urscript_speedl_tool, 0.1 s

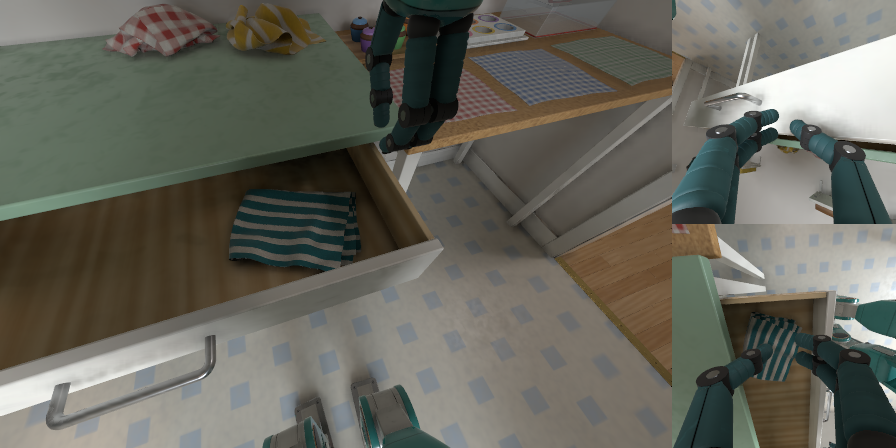R 56 138 210, 0 100 -1, 29 0 -96, 24, tips 0 -21 146, 12 20 146, -12 20 146. L -386 260 -79, 32 59 74, -94 8 34, 12, tips 0 15 145, 12 -14 147, -12 -14 146. Base. Head -17 57. Camera 1031, 0 84 54, 100 0 0

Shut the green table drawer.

speedl(in_tool([0.000, 0.000, 0.000, 0.02, 0.01, 0.00]), a=5) # right
rq_move(206) # right
set_thumb([0.000, 0.000, 0.000]) # right
set_index([0.000, 0.000, 0.000]) # right
set_middle([0.000, 0.000, 0.000]) # right
speedl(in_tool([0.105, 0.001, 0.080, -0.26, -0.15, -0.47]), a=5) # left
rq_move(231) # left
set_thumb([0.000, 0.000, 0.000]) # left
set_index([0.000, 0.000, 0.000]) # left
set_middle([0.000, 0.000, 0.000]) # left
set_base([0.000, 0.000, 0.00])
set_head([0.00, 0.00])
